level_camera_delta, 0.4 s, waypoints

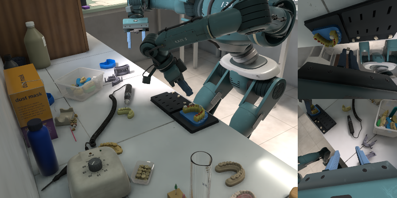R -76 373 1132, -1 77 -63, -100 0 1, 50. L 110 441 819, 57 82 3, -4 -1 100, 9. Base. Camera 515, -3 49 87, 100 6 0

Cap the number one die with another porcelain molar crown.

R500500500 L506500449500563500497
